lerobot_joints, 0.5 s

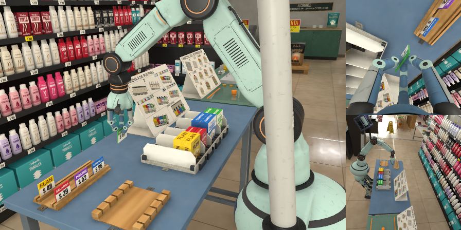R joints -5 22 98 -6 47 2, 515 33 155, 11 -5 -99, 99 11 10, 1, tips 0 -11 147, 6 4 146, -6 4 146. Torso joints 279. Base. Camera -170 755 565, 50 -79 -35, -85 -53 -3
{"j1.pos": -5.3, "j2.pos": 21.6, "j3.pos": 97.7, "j4.pos": -5.6, "j5.pos": 47.2, "j6.pos": 2.4, "grip.pos": 1, "thumb_x.pos": 0.0, "thumb_y.pos": -10.7, "thumb_z.pos": 147.2, "index_x.pos": 6.1, "index_y.pos": 4.5, "index_z.pos": 146.2, "middle_x.pos": -6.4, "middle_y.pos": 4.4, "middle_z.pos": 146.1, "t1.pos": 278.7, "forward.pos": 0.0, "left.pos": 0.0, "turn_left.pos": 0.0}

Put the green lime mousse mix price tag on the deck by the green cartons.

{"j1.pos": 10.3, "j2.pos": 10.4, "j3.pos": 112.0, "j4.pos": -4.6, "j5.pos": 42.2, "j6.pos": -13.3, "grip.pos": 0, "thumb_x.pos": 0.0, "thumb_y.pos": -0.4, "thumb_z.pos": 142.4, "index_x.pos": -0.9, "index_y.pos": -3.5, "index_z.pos": 141.2, "middle_x.pos": 0.7, "middle_y.pos": -3.5, "middle_z.pos": 141.0, "t1.pos": 278.7, "forward.pos": 0.0, "left.pos": -0.1, "turn_left.pos": 0.0}
